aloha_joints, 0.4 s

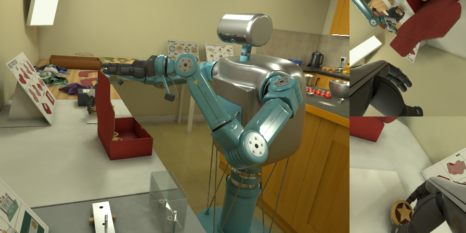R joints 76 43 -39 50 78 -71 -42, 674 -405 29, 0 0 -100, 82 58 0, 34, tips 15 12 125, 15 79 126, 6 43 74. L joints 71 31 -27 110 45 -55 -80, 680 153 330, 100 6 0, -6 99 14, 45, tips 15 -17 124, 21 -77 125, 4 -77 125. Torso joints 188. Base. Camera 784 923 458, -36 -88 -31, -93 35 10
[1.238, 0.539, -0.480, 1.913, 0.782, -0.968, -1.395, 0.47, 0.015, -0.017, 0.124, 0.021, -0.077, 0.125, 0.004, -0.077, 0.125, 1.331, 0.747, -0.684, 0.879, 1.370, -1.236, -0.733, 0.35, 0.015, 0.012, 0.125, 0.015, 0.079, 0.126, 0.006, 0.043, 0.074, 0.188, 0.000, 0.000, 0.000]

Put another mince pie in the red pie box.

[1.238, 0.539, -0.479, 1.914, 0.782, -0.968, -1.395, 0.47, 0.015, -0.016, 0.124, 0.021, -0.077, 0.125, 0.004, -0.077, 0.125, 1.339, 0.758, -0.684, 0.920, 1.366, -1.256, -0.700, 0.19, 0.015, 0.019, 0.124, 0.016, 0.071, 0.125, 0.007, 0.043, 0.070, 0.188, 0.000, 0.000, 0.000]
